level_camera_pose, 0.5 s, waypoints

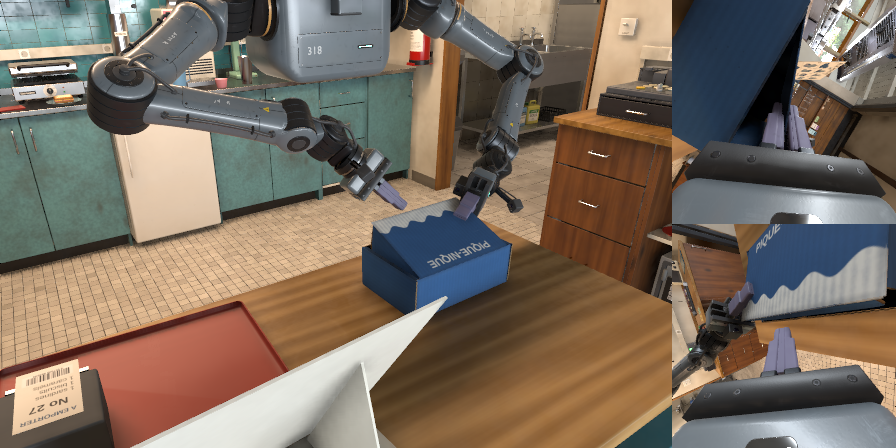R 121 391 960, 71 69 10, -61 69 -40, 0. L 247 418 945, -52 23 -82, 14 -93 -34, 9. Base. Camera 537, -1 41 91, 100 2 0
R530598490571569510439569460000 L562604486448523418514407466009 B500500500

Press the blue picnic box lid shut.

R539592477563577514434562457000 L562605486448523418513407465000
